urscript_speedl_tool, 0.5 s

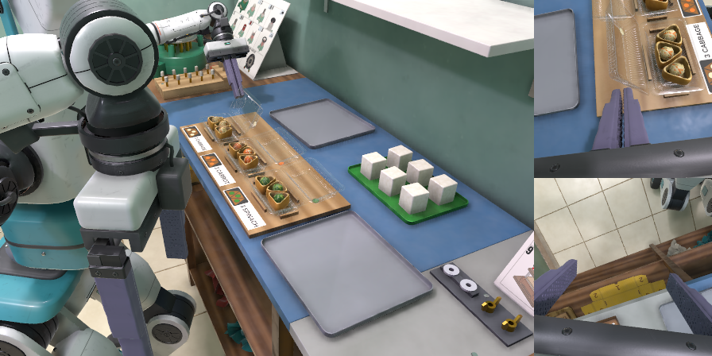R -116 355 323, 0 100 0, 9 0 100, 128. L -92 532 1284, 27 77 -58, -91 0 -42, 4. Base. Camera 616, -1 55 84, 100 1 0

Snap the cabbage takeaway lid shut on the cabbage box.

speedl(in_tool([0.000, 0.000, 0.000, 0.00, 0.00, 0.00]), a=5) # right
rq_move(0) # right
speedl(in_tool([-0.009, 0.133, 0.010, 0.00, 0.00, 0.00]), a=5) # left
rq_move(241) # left
set_base([0.000, 0.000, 0.000])
